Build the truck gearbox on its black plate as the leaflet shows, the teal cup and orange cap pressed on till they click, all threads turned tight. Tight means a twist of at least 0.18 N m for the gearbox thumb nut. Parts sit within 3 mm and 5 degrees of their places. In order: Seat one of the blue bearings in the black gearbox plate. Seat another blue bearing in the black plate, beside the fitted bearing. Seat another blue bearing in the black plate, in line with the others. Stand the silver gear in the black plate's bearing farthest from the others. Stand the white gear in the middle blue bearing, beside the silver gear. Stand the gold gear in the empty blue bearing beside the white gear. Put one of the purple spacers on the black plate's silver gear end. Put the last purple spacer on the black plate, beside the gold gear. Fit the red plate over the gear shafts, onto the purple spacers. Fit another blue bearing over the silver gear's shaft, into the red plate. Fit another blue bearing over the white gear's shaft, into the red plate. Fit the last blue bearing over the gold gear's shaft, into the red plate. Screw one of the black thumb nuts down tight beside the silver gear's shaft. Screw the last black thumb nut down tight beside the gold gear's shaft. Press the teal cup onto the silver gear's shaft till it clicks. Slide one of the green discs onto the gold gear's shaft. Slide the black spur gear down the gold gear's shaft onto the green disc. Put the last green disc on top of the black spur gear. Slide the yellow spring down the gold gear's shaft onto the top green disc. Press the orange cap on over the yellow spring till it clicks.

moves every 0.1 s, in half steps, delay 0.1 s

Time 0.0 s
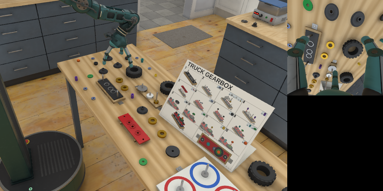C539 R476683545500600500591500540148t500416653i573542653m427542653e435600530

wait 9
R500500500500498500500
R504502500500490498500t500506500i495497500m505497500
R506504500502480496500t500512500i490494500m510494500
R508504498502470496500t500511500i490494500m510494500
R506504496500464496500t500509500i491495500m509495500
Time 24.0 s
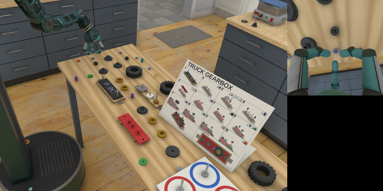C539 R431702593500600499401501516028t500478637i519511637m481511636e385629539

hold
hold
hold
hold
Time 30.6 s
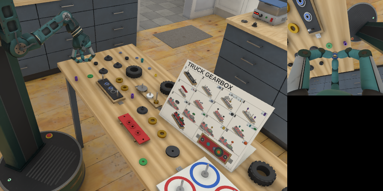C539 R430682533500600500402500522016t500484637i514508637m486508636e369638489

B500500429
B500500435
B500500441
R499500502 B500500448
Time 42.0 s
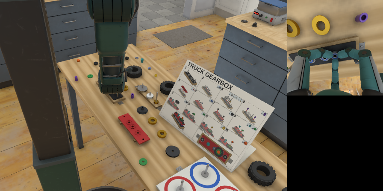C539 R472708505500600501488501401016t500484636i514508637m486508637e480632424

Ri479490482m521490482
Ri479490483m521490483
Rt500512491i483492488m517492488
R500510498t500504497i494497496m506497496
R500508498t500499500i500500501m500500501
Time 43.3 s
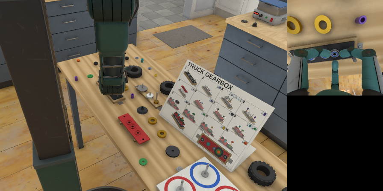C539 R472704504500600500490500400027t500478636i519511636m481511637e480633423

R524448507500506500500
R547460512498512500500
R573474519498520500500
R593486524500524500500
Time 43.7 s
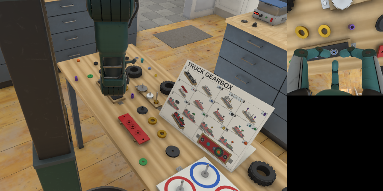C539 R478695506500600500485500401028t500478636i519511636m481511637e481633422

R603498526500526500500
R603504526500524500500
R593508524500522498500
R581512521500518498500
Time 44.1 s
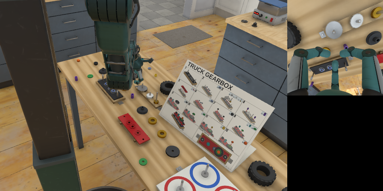C539 R501695512499600500466500406028t500478636i519511636m481511637e488630430

R557510514500512498500
R536506509502508500500
R516502505
hold
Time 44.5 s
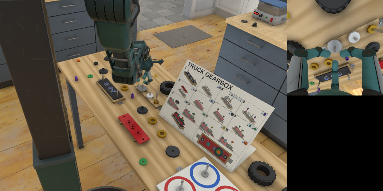C539 R510696514499600500460500409028t500478636i519511636m481511637e491628434

R500500500500500498500
hold
hold
R500508500t500503500i498499500m503499500
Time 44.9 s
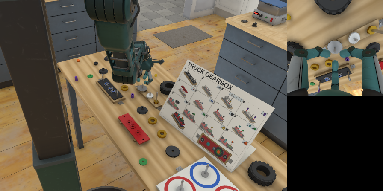C539 R510696514500600500460500409028t500478636i519511636m481511637e491628434

R498518500t500505500i496497500m504498500
R498532500
R500542500t500505498i493496496m506496496
R500540500t500501500i498499500m501499500
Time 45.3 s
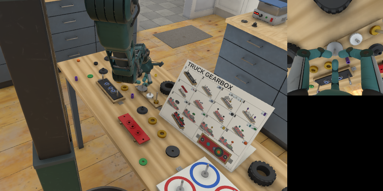C539 R510702514500600500460500409017t500483636i515508636m486508636e492627435

R500532502t500503498i495497497m505497497
R500522500500500500500t500499501i502501502m498501502
R500514500
hold
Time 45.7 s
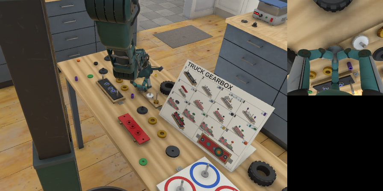C539 R510707514500600500460500409015t500484636i513508636m487508636e492626437

hold
hold
Rt500505500i496498500m504497500
hold
Rt500505500i496497500m505497500
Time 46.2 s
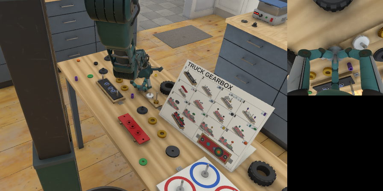C539 R510708515500600500460500409011t500487636i512507637m488507637e492626438

Rt500504501i495497500m505497500
Rt500502500m505497500
Rt500500499i499500500m501500500
Rt500503497i495497495m505497495
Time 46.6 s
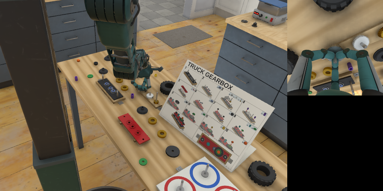C539 R510707515500600500460500409005t500489637i510506638m491505638e492626438

Rt500507494i490494491m509495491
Rt500510493i487493489m512493489
Rt500509494
R500492500m511493491
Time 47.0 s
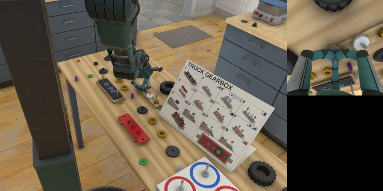C539 R510708514500600500460500409003t500490635i509505636m492505636e492626438

R500480500
R492466500
R480458501500498500500
R460460504500494500500
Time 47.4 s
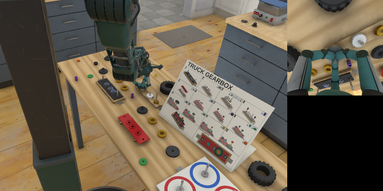C539 R509703515500600500460500409003t500490635i509505636m492505636e491627436

R434470509500488500500
R412480511500486500500
R394488512498484500500
R386492512500482500500
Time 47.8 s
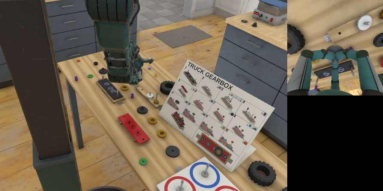C539 R495698516500600500467500406003t500490635i509505636m492505636e487628434

R384498513500482500500
R390506512500484502500
R400510512500486502500
R420510509500490502500
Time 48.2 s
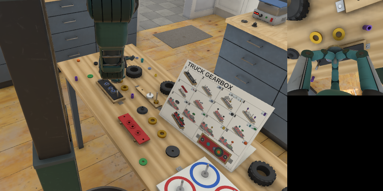C539 R471698519500600500479500402003t500490635i509505636m492505636e479626437

R448506506500492500500
R472502505
R488502500
R496500500
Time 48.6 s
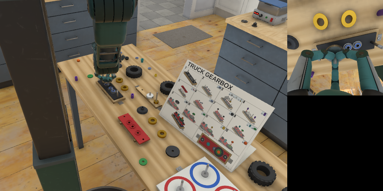C539 R461699520500600500484500401003t500490635i509505636m492505636e473624441

hold
hold
R500502500
R500506500
R500510498
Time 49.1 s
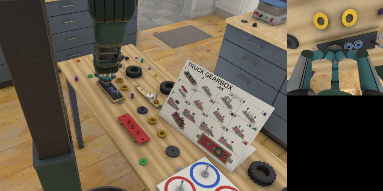C539 R461700520500600500484500401003t500490635i509505636m492505636e473623441

R500510498500498502500
R500510498500492500500
R500508500500488500500
R500508502
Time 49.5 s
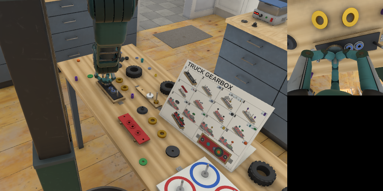C539 R461702520500600500486500401003t500490635i509505636m492505636e473623442

R500508500
R500508500500506500500
R500506500502512500500
R500502500
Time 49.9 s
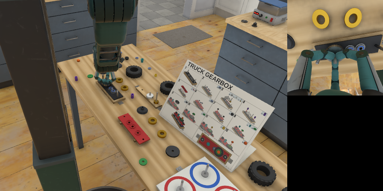C539 R461704520500600500488500401003t500490635i509505636m492505636e473622443

R500502498500504500500
hold
hold
Rt500506496i491494493m509495493
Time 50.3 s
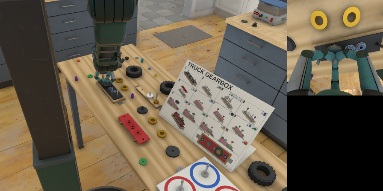C539 R461704520500600500484500401003t500490635i509505636m492505636e473622443

Rt500502499i497498498m503498498
Rt500499500i501500500m499500500
R500500498t500499500m499501500
Rt500498500i502501500m498501500
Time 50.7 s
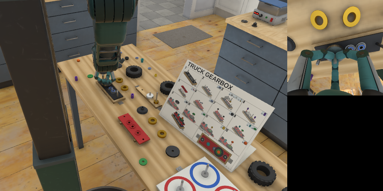C539 R461704520500600500484500401006t500489636i510506636m491505636e473622443

Rt500498500i502501500m498501500
R500498500t500495500i504502500m495503500
R500496500t500495500
R500486502t500497500
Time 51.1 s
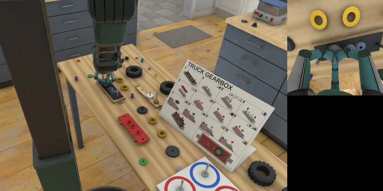C539 R461704520500600500484500401013t500485636i512507636m488507636e473622443

R500476500
R500458500
R502444498
R508436498500502500500
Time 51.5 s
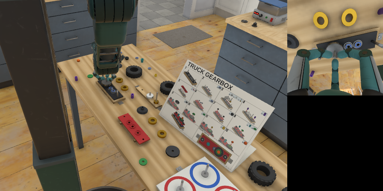C539 R461696520500600501484501401017t500483636i514508636m486508636e473624439

R520444493498506500500
R545462484498516500500
R571484475500526500500
R589498469500532500500
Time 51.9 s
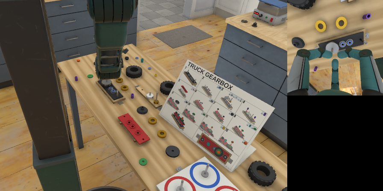C539 R467688518500600500476500403017t500483636i514508636m486508636e475626437

R597502468500534500500
R599508466498536500500
R597512466500538498500
R593516468500538498500
